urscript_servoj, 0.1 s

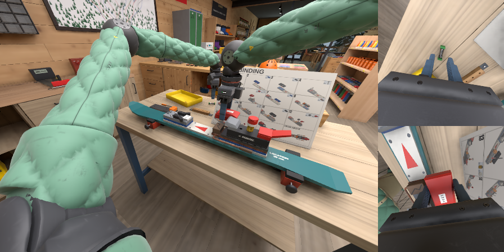R joints 134 8 -115 104 -49 68 -11, 606 176 977, 0 0 -100, 100 0 0, 55. L joints -54 144 44 78 123 -76 -36, 917 359 921, 0 0 -100, -88 -47 0, 30. Torso joints 444. Base. Camera 137 52 1223, 70 45 -55, 54 -84 0
servoj([2.3361, 0.1389, -1.9985, 1.8219, -0.8603, 1.1809, -0.1992]) # right
rq_move(128) # right
servoj([-0.9419, 2.5072, 0.7659, 1.3628, 2.1458, -1.3209, -0.6325]) # left
rq_move(184) # left
set_torso([0.444])
set_base([0.000, 0.000, 0.0000])

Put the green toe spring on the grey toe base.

rq_move(151) # right
servoj([-0.9650, 2.4987, 0.7571, 1.3839, 2.1291, -1.2829, -0.6218]) # left
set_base([0.000, 0.000, -0.0001])
